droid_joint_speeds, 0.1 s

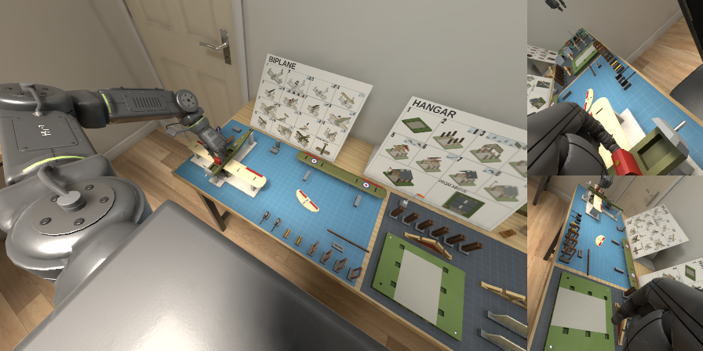R joints 80 114 -86 113 126 -68 -70, 300 -448 1044, 0 0 -100, 50 86 0, 28, tips 12 12 105, 13 67 105, 5 37 62, -9 34 55, -18 33 50. L joints 76 84 -102 93 129 -64 -99, 379 398 906, 0 -1 -100, -1 100 -1, 12, tips 12 -22 104, 13 -56 105, 6 -38 53, -8 -35 48, -18 -35 43. Torso joints 772. Base. Head 32 56. Camera 111 38 1430, 47 30 -83, 54 -84 0

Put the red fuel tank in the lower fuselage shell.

[0.00, 0.00, 0.00, 0.00, 0.00, 0.00, 0.00, 0.65, 0.000, 0.000, 0.000, 0.000, 0.000, 0.000, 0.000, 0.000, 0.000, 0.000, 0.000, 0.000, 0.000, 0.000, 0.000, -0.02, 0.00, -0.01, 0.01, -0.02, 0.06, -0.03, 1.00, 0.000, 0.000, 0.000, 0.000, 0.000, 0.000, 0.000, 0.000, 0.000, 0.000, 0.000, 0.000, 0.000, 0.000, 0.000, 0.000, 0.000, 0.000, 0.00, 0.00, 0.00]
